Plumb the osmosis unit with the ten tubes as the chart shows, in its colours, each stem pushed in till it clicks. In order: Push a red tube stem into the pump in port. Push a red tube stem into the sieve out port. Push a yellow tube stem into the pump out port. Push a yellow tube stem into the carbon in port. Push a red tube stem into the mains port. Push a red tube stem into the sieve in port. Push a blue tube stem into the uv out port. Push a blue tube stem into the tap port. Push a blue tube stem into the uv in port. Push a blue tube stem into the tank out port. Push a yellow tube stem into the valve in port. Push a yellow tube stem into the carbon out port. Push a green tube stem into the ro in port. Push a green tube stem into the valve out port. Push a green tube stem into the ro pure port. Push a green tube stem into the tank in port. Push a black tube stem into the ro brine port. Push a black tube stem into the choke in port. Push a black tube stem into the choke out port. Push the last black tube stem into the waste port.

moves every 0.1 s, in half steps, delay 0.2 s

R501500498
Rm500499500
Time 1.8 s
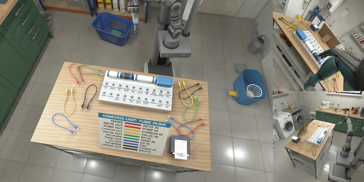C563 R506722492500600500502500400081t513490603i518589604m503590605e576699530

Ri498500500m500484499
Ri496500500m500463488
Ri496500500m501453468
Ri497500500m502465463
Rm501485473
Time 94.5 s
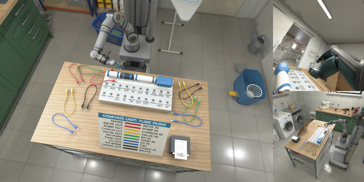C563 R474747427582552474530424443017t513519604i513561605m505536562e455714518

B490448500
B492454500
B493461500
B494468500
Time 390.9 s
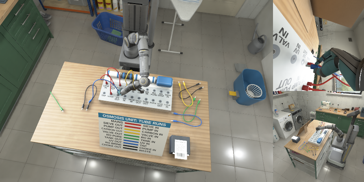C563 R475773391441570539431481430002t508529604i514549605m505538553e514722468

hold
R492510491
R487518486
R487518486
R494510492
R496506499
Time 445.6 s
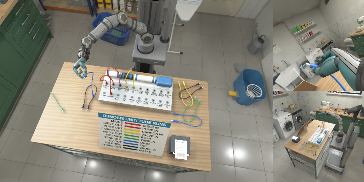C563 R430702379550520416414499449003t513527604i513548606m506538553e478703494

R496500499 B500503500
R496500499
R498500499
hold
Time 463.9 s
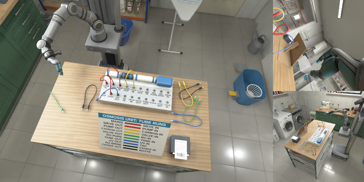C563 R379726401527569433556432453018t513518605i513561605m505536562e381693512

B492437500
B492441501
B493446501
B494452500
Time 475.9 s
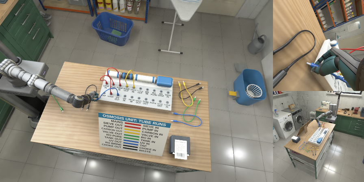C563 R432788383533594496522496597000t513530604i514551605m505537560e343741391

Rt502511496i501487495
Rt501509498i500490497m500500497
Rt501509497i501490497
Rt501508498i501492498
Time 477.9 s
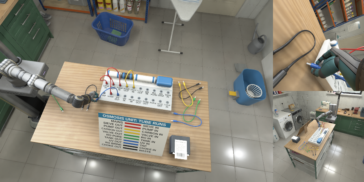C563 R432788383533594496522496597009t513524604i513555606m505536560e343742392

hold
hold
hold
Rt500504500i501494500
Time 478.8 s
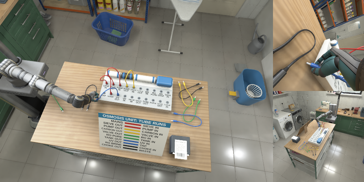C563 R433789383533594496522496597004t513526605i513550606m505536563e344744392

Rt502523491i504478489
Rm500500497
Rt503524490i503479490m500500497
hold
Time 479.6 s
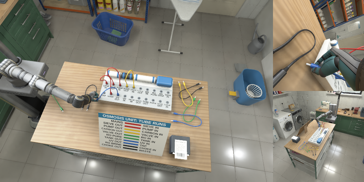C563 R433789383533594496522496597002t511528604i513548605m505537556e344744392

R498452499e493456496
R498418501501500496500e491430495
R498398506501498490500t504523490m500501498
R504386509501496482500
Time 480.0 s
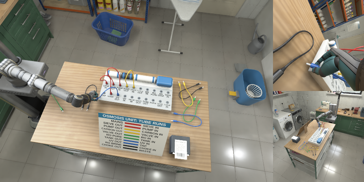C563 R432782383534594496522496597002t512528604i513548605m505537554e343737391

R510380515501496475500
R518380518500498471500
R521382522498502470500
R528384527496506472500
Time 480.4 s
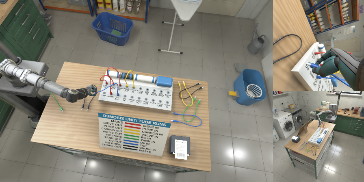C563 R434762385546589497520493598002t512528604i513548605m505538553e339722392

R534402533493510475500
R540466534490512478500
R538540534487514480500
R530598525485516481500
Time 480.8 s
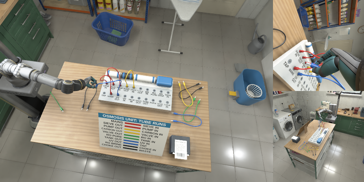C563 R440745390559580491523493597002t512528604i513548605m505538553e336713395

R520616516484516483500
R510610507487512488500t503523491i505477489
R502594501
R498574499
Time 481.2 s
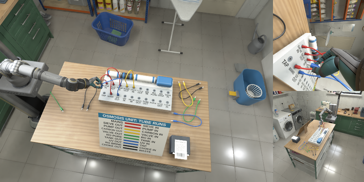C563 R445762393566573479532499595002t512528604i513548605m505538553e334710395

R498556499500502500500
R500532500
hold
hold
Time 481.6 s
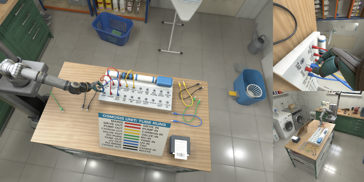C563 R445773393566572477533500594002t512528604i513548605m505538553e335713393

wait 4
R499506502
R498512506
R500512506
R501508502
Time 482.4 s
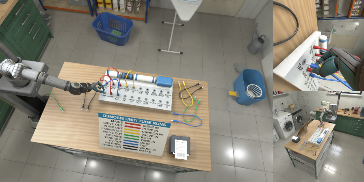C563 R445775394566572477533500594002t512528604i513548605m505538553e335713393

R504506501
hold
R504504501
R504504501
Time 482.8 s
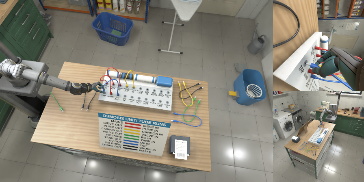C563 R446776394566572477533500594002t512528604i513548605m505538553e336714393

hold
R502504501
R500504500
R500504500
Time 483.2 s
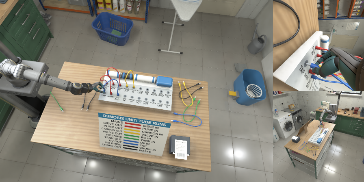C563 R446777394566572477533500594002t512528604i513548605m505538553e336715393

R500504500
hold
hold
hold
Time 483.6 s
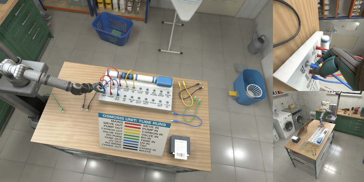C563 R446778394566572477533500594002t512528604i513548605m505538553e336715393

hold
R499502498
hold
R499504498
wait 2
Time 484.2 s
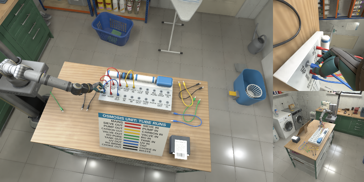C563 R446778394566572477533500594002t512528604i513548605m505538553e336716393

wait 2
R497502497503500511500t505526488i505474487
R495504496506500523500t506528487i506472485
R495506495507500521500t505529486
R497508495t505528487i506471484
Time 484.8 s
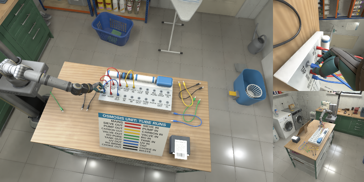C563 R446778394564574478533500594002t511528604i513548606m505538553e337716394

R499512496501500504500
R499516498
R499518498
R497516497
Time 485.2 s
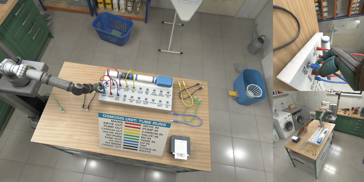C563 R445779394558579480533500594002t511529604i513548606m505538553e339718395

R497520495
R498524493
R498526491
R500528492
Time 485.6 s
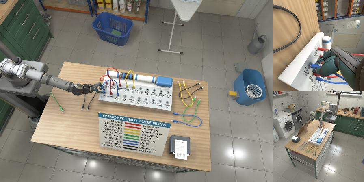C563 R445780394559578480533500594002t510529604i513548606m505538553e339718395

R500530492
R502530492
hold
R502524494
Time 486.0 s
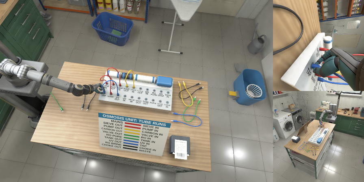C563 R445782394559578480533499594001t509529604i513548606m505538553e339719394

hold
R502522494
R502516494
R501510496
R501510496
hold
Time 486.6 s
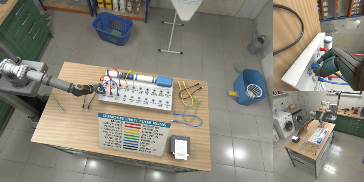C563 R445782394559578480533499594001t508529604i513549606m505538553e339719394

hold
Rt504515495i503484494
Rt499500500i500499500
Rt500499500i500501500
R501510496t500498500i499501500
Rt501498500i500501500
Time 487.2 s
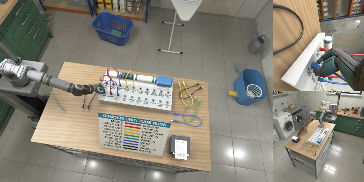C563 R445782394558579480533500594003t508528604i513550606m505538553e339719394

Rt501497500i500502500
Rt502492500i500509499m500499503
Rt503493500i500512498m500498504
Ri500512498m500499506
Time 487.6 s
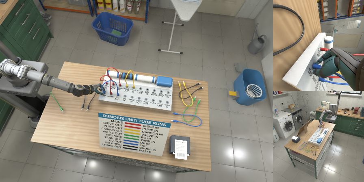C563 R445783394558579480533500594007t509525604i513552606m505538553e339719394

Rt502498500i500510499m500500505
Ri500506500m500501505
Rt502503500
Rt502514497i501488499m500500501
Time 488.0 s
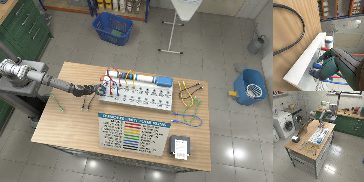C563 R445783394558579480533500594018t511519604i513564604m505536560e339719394

Rt504524493i503477496m500500497
Rt504526490i504473492m500500497
Rt500488503i499506503m500500502
R498494501t499484503i498510503m500500502
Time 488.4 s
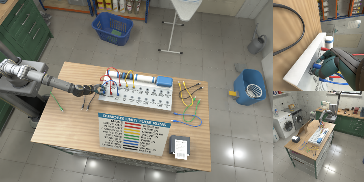C563 R445783393558579479533500594001t513531602i514552603m505537560e339719394

R493484504t499483503i497512503m500500503
R488464505t500493501i499509501
R483442508t501500500i500501500
R481420507498498501500t500503499i500498499
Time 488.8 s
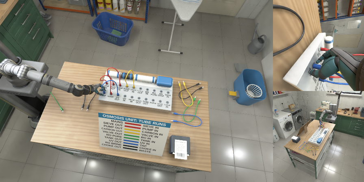C563 R444782394558579480533500594021t512516605i512562606m506537562e338717394

R479396507493492502500i500497499e478446527
R478378504486484506500
R476366504478476510500
R465370500471470515500
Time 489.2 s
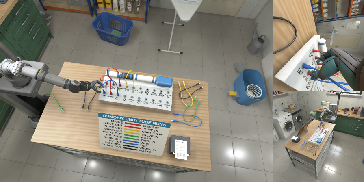C563 R441767395558579479531503595018t513518604i512561605m506537562e334708398

R451378498464464517500
R426408498459462520500
R401448499456458523500
R384494498453458526500
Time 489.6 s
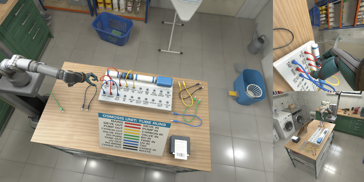C563 R434744395556579476512522597018t513518604i512561605m506537562e332703403

R382526498454456529500
R388546497454458531500
R397556498455458533500
R401560499455460535500
